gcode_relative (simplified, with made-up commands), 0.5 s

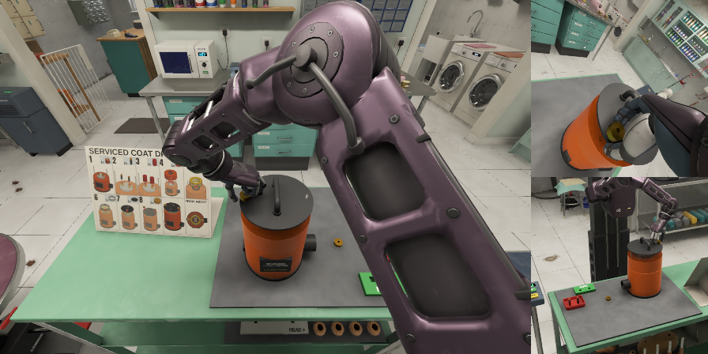R 493 13 280, 0 0 -100, 31 -95 0, 36, tips 13 15 105, 20 63 105, 5 63 105, -8 34 53, -18 33 48. Base. Camera 135 -7 653, 75 -6 -66, -8 -100 0

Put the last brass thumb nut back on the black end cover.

G91 G1 X-1.2 Y-6.3 Z47.1 A0.0 B0.1 C18.3 S38.0
M100 (index) 0.1 1.1 0.0
M100 (middle) 0.0 2.1 0.0
M100 (ring) 0.1 -0.2 2.2
M100 (little) -0.5 0.3 1.0
